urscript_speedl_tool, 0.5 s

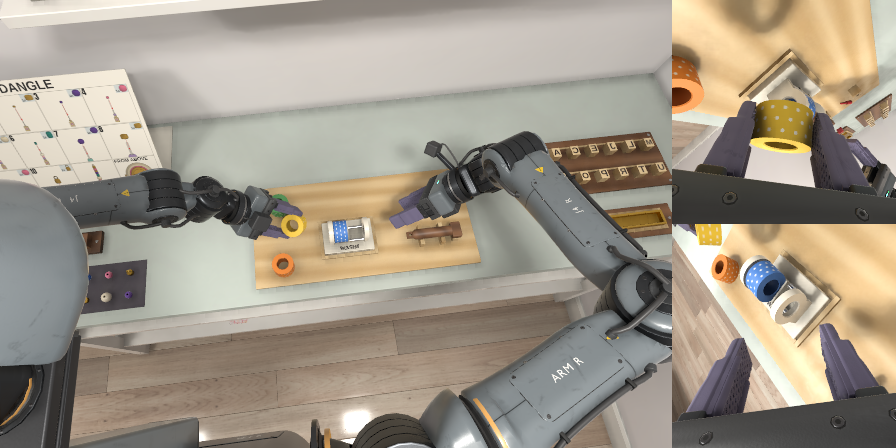R 137 787 341, -69 72 -9, 40 47 79, 60. L -108 814 330, 67 73 8, 50 -54 68, 48. Base. Camera 1752, -1 93 37, 100 1 0

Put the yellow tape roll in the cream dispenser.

speedl(in_tool([-0.073, 0.060, -0.064, -0.20, -0.09, 1.56]), a=5) # right
rq_move(92) # right
speedl(in_tool([-0.042, 0.044, 0.034, -0.09, -0.03, 1.50]), a=5) # left
rq_move(151) # left
set_base([0.000, 0.000, 0.000])
